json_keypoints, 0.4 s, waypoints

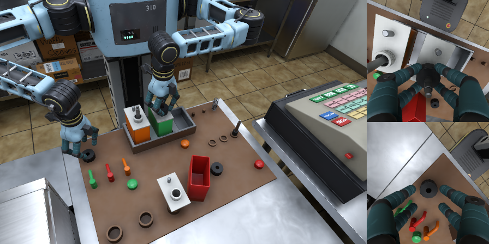R 369 -299 72, 0 1 -100, -70 71 0, 40, tips 19 -28 131, 19 28 131, -19 28 131, -19 -28 131. L 380 -31 162, 0 0 -100, -33 94 0, 20, tips 19 18 129, 19 -17 130, -19 -17 129, -19 18 130. Base. Camera 862 -257 703, -55 36 -75, 46 88 9
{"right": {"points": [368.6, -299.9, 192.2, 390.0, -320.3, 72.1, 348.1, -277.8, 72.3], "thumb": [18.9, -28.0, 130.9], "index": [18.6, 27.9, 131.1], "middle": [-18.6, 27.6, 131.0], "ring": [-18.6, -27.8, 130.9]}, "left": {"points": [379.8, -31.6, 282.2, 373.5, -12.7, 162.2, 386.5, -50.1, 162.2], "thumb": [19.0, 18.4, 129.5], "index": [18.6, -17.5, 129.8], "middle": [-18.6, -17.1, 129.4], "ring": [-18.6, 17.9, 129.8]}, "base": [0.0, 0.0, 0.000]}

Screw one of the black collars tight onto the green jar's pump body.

{"right": {"points": [369.3, -299.8, 191.8, 390.0, -320.6, 71.7, 348.3, -277.7, 72.0], "thumb": [18.9, -28.0, 130.8], "index": [18.6, 28.1, 131.1], "middle": [-18.6, 27.8, 131.0], "ring": [-18.6, -27.9, 130.9]}, "left": {"points": [380.2, -31.5, 283.4, 374.5, -14.5, 163.4, 386.2, -48.0, 163.4], "thumb": [19.0, 19.6, 129.6], "index": [18.6, -18.6, 129.8], "middle": [-18.6, -18.1, 129.4], "ring": [-18.6, 19.0, 129.8]}, "base": [0.2, 0.8, 0.000]}
